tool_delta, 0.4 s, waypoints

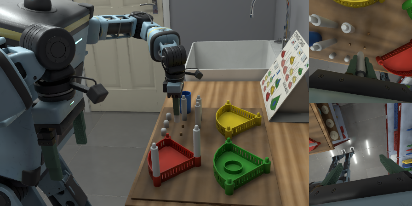R -185 349 570, 0 100 0, -18 0 -98, 110. L 42 570 1194, 0 100 0, -18 0 -98, 21. Base. Camera 676, -3 41 91, 100 7 0

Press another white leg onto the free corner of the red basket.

R500500500 L478580491500499500479 B500500500
